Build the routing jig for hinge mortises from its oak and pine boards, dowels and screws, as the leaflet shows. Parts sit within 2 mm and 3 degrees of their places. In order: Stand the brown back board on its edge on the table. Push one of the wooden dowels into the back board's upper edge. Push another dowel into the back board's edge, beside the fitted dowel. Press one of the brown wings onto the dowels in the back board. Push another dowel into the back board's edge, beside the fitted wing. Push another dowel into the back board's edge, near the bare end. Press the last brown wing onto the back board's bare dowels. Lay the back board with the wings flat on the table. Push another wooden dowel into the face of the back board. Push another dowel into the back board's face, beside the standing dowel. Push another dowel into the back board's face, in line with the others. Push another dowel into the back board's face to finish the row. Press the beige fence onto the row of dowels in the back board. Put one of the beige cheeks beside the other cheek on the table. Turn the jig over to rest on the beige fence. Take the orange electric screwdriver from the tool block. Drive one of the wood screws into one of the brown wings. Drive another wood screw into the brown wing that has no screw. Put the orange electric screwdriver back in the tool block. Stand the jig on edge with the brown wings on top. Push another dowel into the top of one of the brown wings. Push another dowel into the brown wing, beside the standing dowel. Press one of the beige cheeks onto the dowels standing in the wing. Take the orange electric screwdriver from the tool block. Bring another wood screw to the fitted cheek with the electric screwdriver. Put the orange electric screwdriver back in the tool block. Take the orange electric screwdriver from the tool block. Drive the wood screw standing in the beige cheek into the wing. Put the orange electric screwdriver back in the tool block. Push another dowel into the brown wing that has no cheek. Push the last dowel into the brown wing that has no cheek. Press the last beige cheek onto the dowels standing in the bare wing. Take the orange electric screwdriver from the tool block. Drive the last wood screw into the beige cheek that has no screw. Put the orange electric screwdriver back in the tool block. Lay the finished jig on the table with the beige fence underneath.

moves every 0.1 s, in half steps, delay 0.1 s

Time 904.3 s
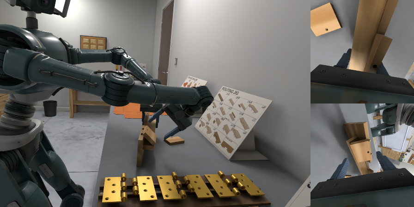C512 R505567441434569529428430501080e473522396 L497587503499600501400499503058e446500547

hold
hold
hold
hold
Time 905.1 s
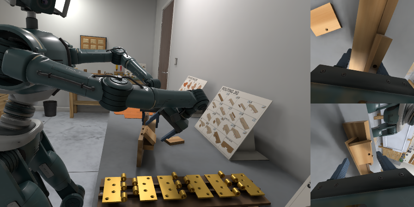C512 R501571443434570528428431502080e472525392 L497587503499600501400499503058e446500547

R482520508
hold
hold
R500500500500500500460
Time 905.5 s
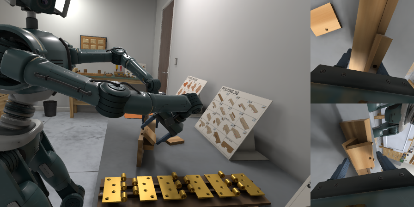C512 R498574444434570528428431502080e471529389 L497587503499600501400499503058e446500547

R500500500498500501460
R502500499498500501460
R503500501500500500460
R500500500500500500460
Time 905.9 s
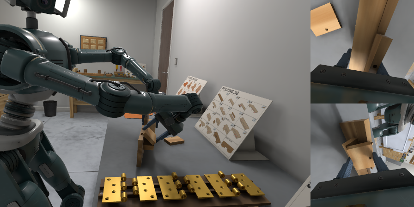C512 R498574444434570528428431502058e471529389 L497587503499600501400499503058e446500547

R500500500500500500490
R500500500500500500490
R500500500500500500490
hold
hold
